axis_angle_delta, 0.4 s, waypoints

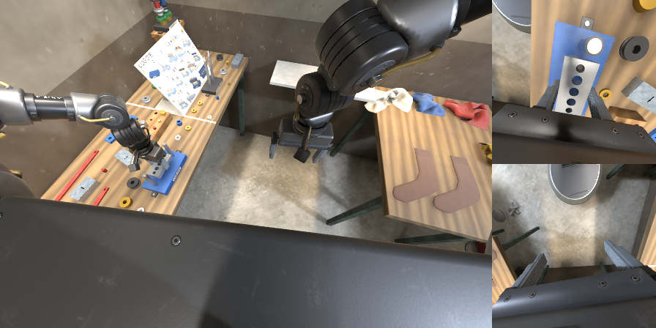R 375 -96 298, 0 0 -100, 0 100 0, 110. L 409 409 78, 0 0 -100, 16 99 0, 52. Base. Camera 115 8 700, 48 6 -88, 12 -99 0

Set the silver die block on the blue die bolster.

right position: 0.0 0.0 0.0
left position: 0.0 0.0 -2.7; rotation: -0.74 -0.66 0.15 0.1; gripper: 4.2
base: 0.0 0.0 0.0
